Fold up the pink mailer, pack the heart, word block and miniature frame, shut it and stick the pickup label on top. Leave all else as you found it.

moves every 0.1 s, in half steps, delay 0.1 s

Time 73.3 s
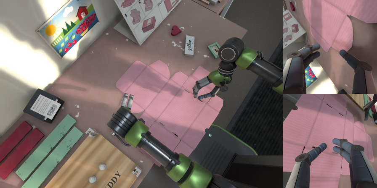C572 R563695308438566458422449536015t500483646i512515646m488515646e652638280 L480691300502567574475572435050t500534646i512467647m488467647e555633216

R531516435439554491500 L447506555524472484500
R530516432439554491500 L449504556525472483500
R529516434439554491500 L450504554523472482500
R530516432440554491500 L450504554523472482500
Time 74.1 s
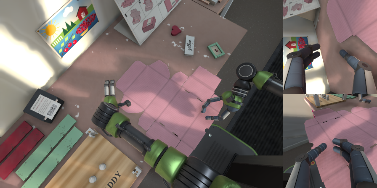C572 R571700289420548463457498590015t500483646i512515646m488515646e663635267 L463692318490547587505588453050t500534646i512467647m488467647e538623227

R503526497
hold
hold
hold
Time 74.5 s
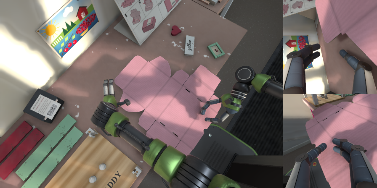C572 R571704288420547463459500591015t500483646i512515646m488515647e663635268 L463692319489547588506588453050t500534646i512467647m488467647e537622228

hold
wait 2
L506498496
L508500497
hold
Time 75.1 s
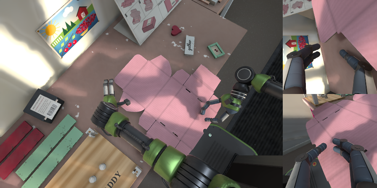C572 R571704288420547463459500591015t500483646i512515646m488515647e662635268 L463692319489547588506588453050t500534646i512467647m488467647e537622228

hold
L505498498
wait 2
L507496510
L512496523500502500500
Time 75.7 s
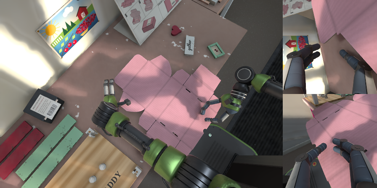C572 R571704288420547463459500591015t500483646i512515646m488515647e662635268 L463693319489547588506588453050t500534646i512467647m488467647e538623228

L524496535502504501500
L536496542
L546496544503504499500
R503500499 L546494544
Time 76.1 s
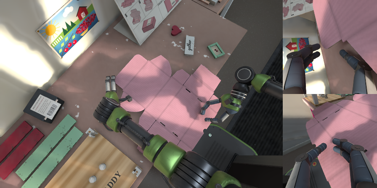C572 R571704288420547463459500591015t500483646i512515646m488515646e662635268 L465692324490546588505589454050t500534646i512467647m488467647e537621230

R503488499 L537496531503502499500
R499476502501504503500
R484474506500520511500 L512496503
R467480512500540520500
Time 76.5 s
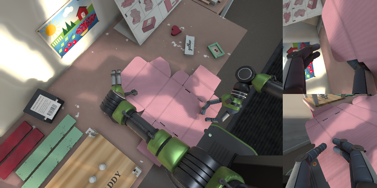C572 R571703288420547464459500591015t500483646i512515646m488515646e663635267 L471692330491546589505589455050t500534646i512467647m488467647e539621233

R454488515497554527500
R448490519498562530500
R446492522497564531500 L506496496
R446492522499566532500
